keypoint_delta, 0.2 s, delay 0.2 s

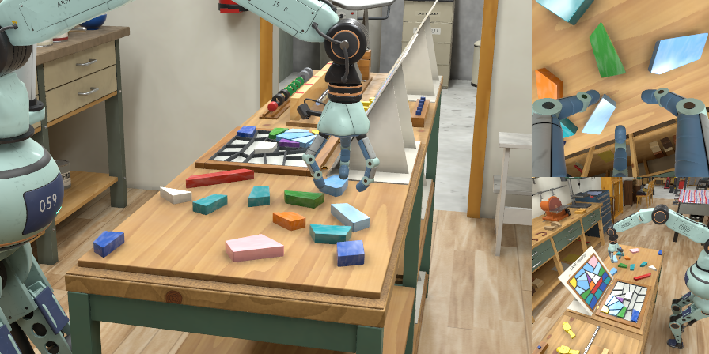R 138 452 1421, -1 100 0, 94 1 34, 66, tips 0 -41 143, 36 21 143, -35 21 144. Base. Camera 519, 0 30 95, 100 0 0

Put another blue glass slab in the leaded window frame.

R517511442500501494506500505t500500500i500500500m500500500
